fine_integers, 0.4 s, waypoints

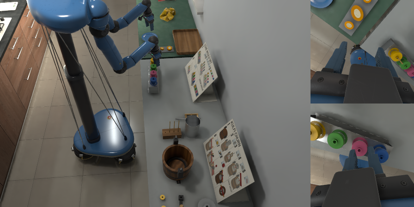R 501 -62 209, 13 2 -99, 14 -99 0, 26. L 590 307 295, 12 2 -99, 18 -98 0, 63. Base. Camera -139 -1566 1587, 25 61 -75, 92 -38 0
50056,-6169,20944,-31175,-2218,-2098,2588,59015,30688,29480,-31114,-2785,-1889,6332,0,0,0

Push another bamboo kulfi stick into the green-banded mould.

46634,-20593,21477,-31311,-1386,-2404,2588,59002,30693,29483,-31112,-2787,-1890,6332,-1,0,-2
